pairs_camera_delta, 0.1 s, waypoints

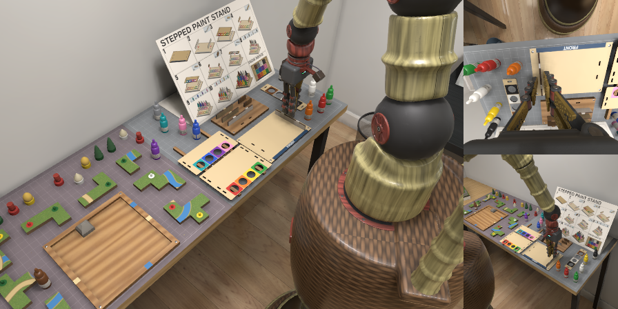R 192 -150 1333, 0 69 72, -70 52 -49, 14. Base. Camera 1722, 0 -69 -72

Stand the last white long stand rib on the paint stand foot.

position x=-80 y=-15 z=-2 rotation rx=-0.5 ry=+29.5 rz=+30.6 | base forward=+0 left=+0 turn_left=+0.0
